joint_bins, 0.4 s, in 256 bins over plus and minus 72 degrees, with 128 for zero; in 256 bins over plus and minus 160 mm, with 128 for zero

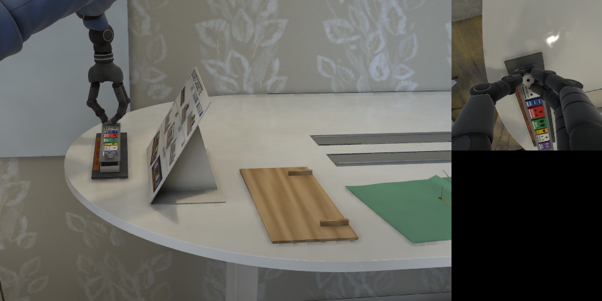R joints 114 -18 -111 91 -63 20 -127, 587 356 1128, 5 -3 -100, 83 -56 6, 14, tips 0 -19 177, 15 17 177, -15 18 177. Torso joints 852. Base. Camera 26 -1664 1728, 41 85 -32, 90 -43 2

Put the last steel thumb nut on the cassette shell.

118 129 136 121 113 126 200 0 128 128 127 128 128 128 128 128 128 128 128 128 128
